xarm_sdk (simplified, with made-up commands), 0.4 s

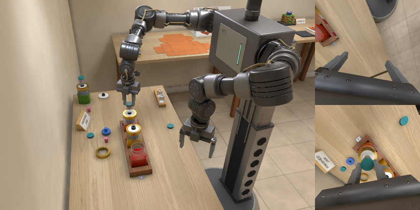R 585 -145 1051, 1 1 -100, -83 56 0, 36. L 430 311 1092, 0 0 -100, -68 73 0, 110. Base. Camera 838 982 1832, -28 -77 -57, -94 33 1
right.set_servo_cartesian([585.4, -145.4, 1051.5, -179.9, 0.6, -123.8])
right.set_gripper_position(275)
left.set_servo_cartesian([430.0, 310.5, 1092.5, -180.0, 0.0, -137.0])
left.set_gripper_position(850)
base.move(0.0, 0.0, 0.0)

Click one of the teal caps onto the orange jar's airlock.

right.set_servo_cartesian([583.7, -145.6, 1051.3, -180.2, 0.0, -123.8])
right.set_gripper_position(391)
left.set_servo_cartesian([429.6, 310.4, 1092.6, -180.0, 0.0, -137.0])
